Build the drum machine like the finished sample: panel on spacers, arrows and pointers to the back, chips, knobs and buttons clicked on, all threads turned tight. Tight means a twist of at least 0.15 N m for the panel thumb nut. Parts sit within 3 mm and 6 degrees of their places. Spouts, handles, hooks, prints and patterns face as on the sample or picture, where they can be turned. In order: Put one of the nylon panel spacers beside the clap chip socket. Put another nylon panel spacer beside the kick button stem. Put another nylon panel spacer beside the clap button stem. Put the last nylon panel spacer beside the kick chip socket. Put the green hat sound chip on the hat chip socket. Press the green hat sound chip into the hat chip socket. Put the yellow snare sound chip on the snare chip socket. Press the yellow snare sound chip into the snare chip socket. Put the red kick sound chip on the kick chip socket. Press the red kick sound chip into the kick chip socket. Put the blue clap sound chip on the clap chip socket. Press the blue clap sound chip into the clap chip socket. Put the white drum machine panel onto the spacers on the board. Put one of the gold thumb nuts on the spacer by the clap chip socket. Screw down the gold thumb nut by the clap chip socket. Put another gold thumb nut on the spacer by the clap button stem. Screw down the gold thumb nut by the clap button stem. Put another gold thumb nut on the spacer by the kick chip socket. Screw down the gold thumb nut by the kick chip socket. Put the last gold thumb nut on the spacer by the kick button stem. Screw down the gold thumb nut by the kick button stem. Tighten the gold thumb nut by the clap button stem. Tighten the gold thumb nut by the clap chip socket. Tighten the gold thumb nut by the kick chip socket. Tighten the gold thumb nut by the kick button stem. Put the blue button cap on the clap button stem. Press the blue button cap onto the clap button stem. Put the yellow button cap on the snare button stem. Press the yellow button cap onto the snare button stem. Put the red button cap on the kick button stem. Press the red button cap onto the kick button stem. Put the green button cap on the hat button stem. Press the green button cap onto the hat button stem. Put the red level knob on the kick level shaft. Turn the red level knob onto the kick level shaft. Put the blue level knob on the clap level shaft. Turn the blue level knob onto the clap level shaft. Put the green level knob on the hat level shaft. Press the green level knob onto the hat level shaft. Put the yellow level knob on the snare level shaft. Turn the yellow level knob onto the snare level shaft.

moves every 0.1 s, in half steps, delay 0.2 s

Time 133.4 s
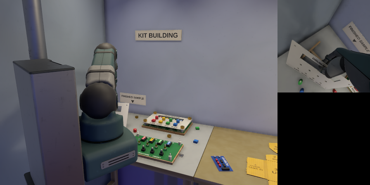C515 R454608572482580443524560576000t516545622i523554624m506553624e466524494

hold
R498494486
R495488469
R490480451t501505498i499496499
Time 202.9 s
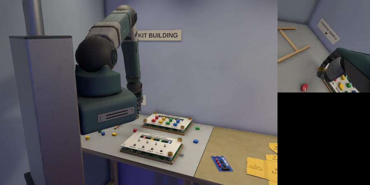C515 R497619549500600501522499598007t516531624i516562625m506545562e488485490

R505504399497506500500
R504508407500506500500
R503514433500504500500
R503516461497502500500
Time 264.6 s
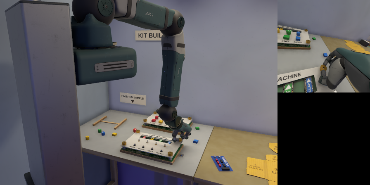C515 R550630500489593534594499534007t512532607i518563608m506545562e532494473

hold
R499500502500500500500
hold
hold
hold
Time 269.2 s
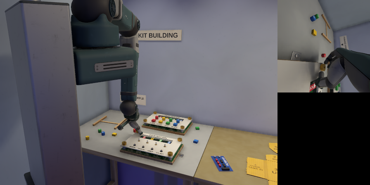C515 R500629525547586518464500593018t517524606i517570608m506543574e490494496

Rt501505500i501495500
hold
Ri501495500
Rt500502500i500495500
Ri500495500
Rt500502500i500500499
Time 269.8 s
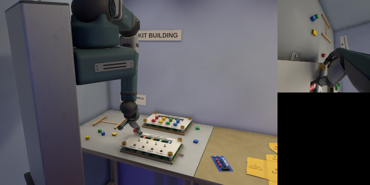C515 R500629525547586518464500593010t518529606i518564608m506543574e490494496

R500500500t500501500i500499499
Rt501509496i502489494m500500499
Rt502519490i504480488m500500497
Rt503525485i506475483
Rt503523487i505477485m500500497
Rt503524486i505476484m500500497
Rt502521489i504478487m500500497
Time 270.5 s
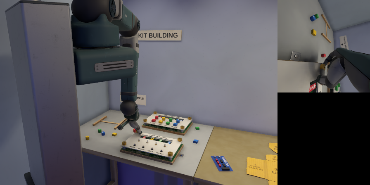C515 R500629525547586518464500593007t518531606i518562608m507543571e490494496

R500498500t502519489i504479487m500500497
Rt503522487i505477485m500500497
R501500498t503524484i505475482m500500497
R501500498498502503500t503526483i505475481m500500497
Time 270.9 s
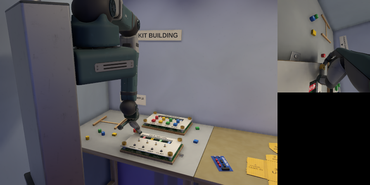C515 R500629526547586518464500593007t518531607i518562609m507543567e490494496

R503502500495514514500
R504502501493524524500m500501498
R504504501493530527500
R503504500493530527500
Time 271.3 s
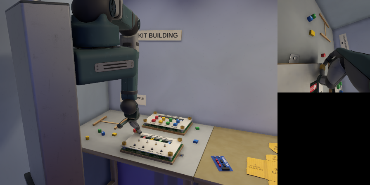C515 R500629525540591512473499596007t516531607i518562608m507544564e491492496

R503504500493532527500
R504504498496532527500
R504504498498528520500
R504504498498524516500
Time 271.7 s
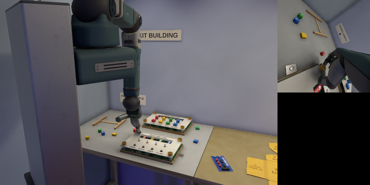C515 R499630525521598501498499600007t513531607i518562608m507544563e492490496

R504504498500522517500
R504504498501522516500
R504504498501522516500
R504504498501522516500t510526482i505475483m500501500
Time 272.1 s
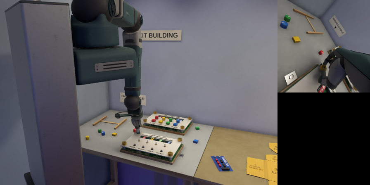C515 R499630525511599499512499599007t512531607i519562608m507544563e493489495

R503504500501522516500
R501506498503524517500
R501506498504524515500
R501506498504522515500
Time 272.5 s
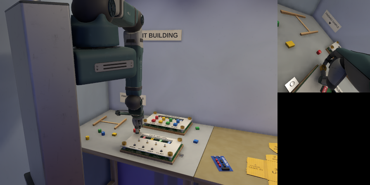C515 R499630525499600501528500596008t513531607i518562608m507545563e494489495

R501506498504522515500
R501506498507522515500
R501506498507522515500
R501506498507522515500
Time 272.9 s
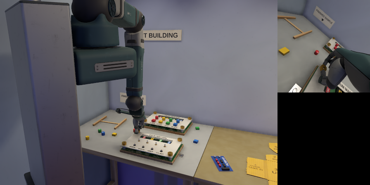C515 R499630525489599506543499590007t513531607i518562608m507545563e495490495

R501506498507522515500
R501506498508522516500t511526481i505475483
R501506498508522516500
R501506498510522514500
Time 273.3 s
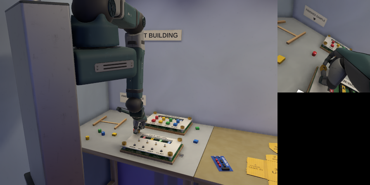C515 R498630525481597514556499583007t512532607i518562608m507545563e496492494

R501506498511522515500
R501506498510520514500
R501504498506512509500
hold
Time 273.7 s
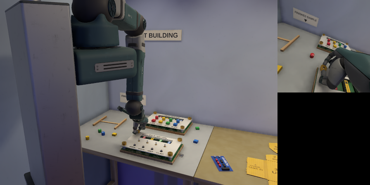C515 R498630525474593525568500574007t512532607i519562609m507545563e496494494

Rt512525481i505475483
hold
R500500500500500500500
hold
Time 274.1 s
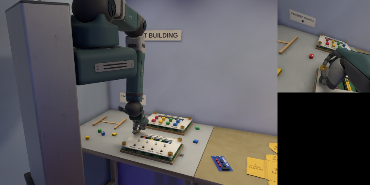C515 R498630525473593526569499573007t512532607i518562609m507545563e496494494

hold
Rt512526481
Rt511523486i504479487
R500502500499502502500t505509495i501491496
R502504501t500499500i500501500
R502506501499502502500t499497500i500503500
Rt499494501i500505500
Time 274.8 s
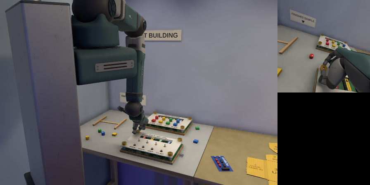C515 R498630525473593526569499573007t513532607i518563609m507545563e496494494

Rt501490501i499508499m500499504
Rt503493500i499505499m500498507
Rt503498499m500498507
Rt503501499m500500506
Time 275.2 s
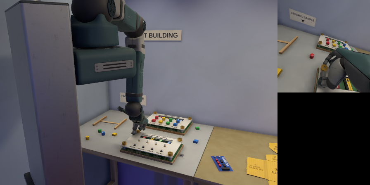C515 R498630525473593526569500572018t513524608i518570608m507545565e496495494

Rm500500504
R501498498i500499500m500500503
R501486498
R498472499
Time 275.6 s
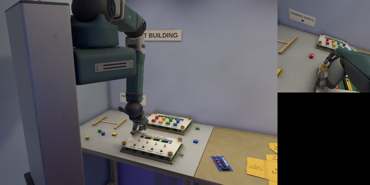C515 R498630525473593526569500572018t516524607i517570608m507543573e497495494

R494464491497492493500
R489466480496480485500
R485478472495472477500
R483490466495466472500
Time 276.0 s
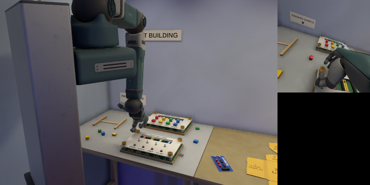C515 R498624524475594524566498575018t516524606i517570608m507543574e496488495

R479498463494464471500
R479500463494464471500
R481500465494464471500
R481500465494464471500
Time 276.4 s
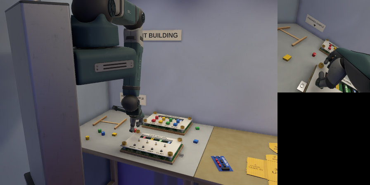C515 R494622515493599515540490591018t517524606i517570608m507543574e494487495

R478500465496464470500
R480500466496464470500
R481502465494464471500
R481502465495464472500
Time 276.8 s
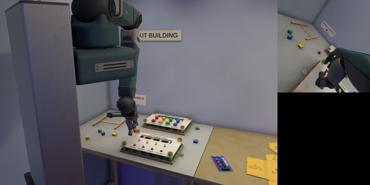C515 R491622508509599512515487598018t517524606i517570608m507543574e491489496

R480500466496464470500
R481500465496464470500
R481502465496464470500
R483502466498464472500
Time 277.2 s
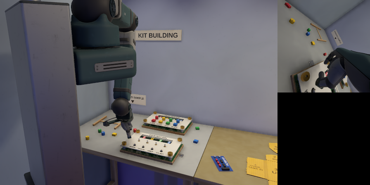C515 R488622501528595513485491598018t517524606i517570608m507543574e487491497

R485508470498468474500
R487516474498472479500
R492524484499482487500
R496528495
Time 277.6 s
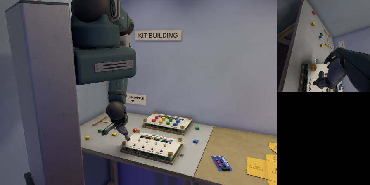C515 R485623494542588521460498591018t517524606i517570608m507543574e482497497

R498526499
R500520500500500500500
R500512500
R500504500
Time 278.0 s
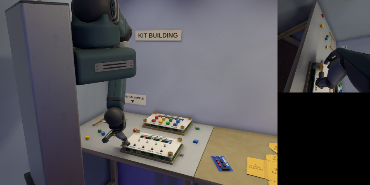C515 R484629493545586523455500589018t517524606i517570608m507543574e481503496

hold
hold
Rt501504500i501495500
hold
Rt501504500i501495500
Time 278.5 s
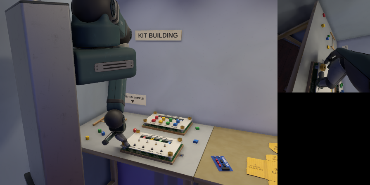C515 R484630493545586523455500589015t517526607i518567608m507543574e481503496

Rt500503500i500495500
Rt500502500i500495500
Rt500502500i500500499
Rt500502498i501496497
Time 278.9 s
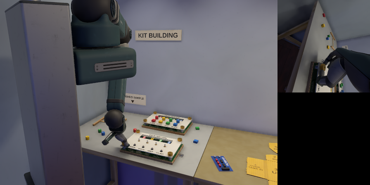C515 R484630493545586523455500589009t517529607i518563609m507543574e481503496

Rt501512494i503486492m500500498
Rt503521488i505478486m500500497
Rt503524487i505476484m500500497
Ri505475484m500500497
R501498498m500500497
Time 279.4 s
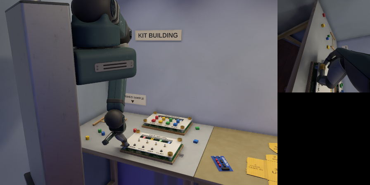C515 R484630493545586523455500589007t517530606i518562607m507543571e481503496

Rt504525485i506474482m500500497
Rt504525484m500500497
Rm500500497
R503498500
R503498500497506505500m500500497
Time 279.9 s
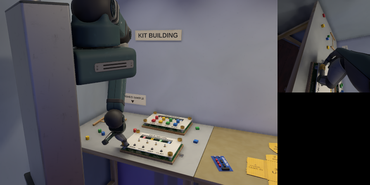C515 R484629493545586523455500589007t517531607i518562609m507543566e481503496

R504500498491518516500
R504500498490528525500
R504500498490532527500m500501499
R504502498492532526500
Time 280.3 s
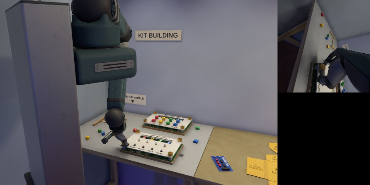C515 R484630492540590517462500593007t516531607i518562609m507543564e482500496

R504502498492534526500
R504502498494532523500
R504502498496528519500t508526482m500501500
R503500495497524518500
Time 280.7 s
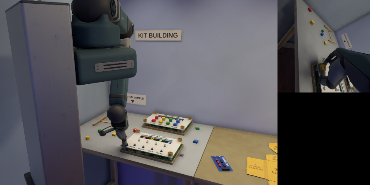C515 R483630492522598503488500599007t513531608i518561608m507544563e485497496

R503500495498524516500
R503500495498524516500
R503500495500522514500
R503502495500522514500
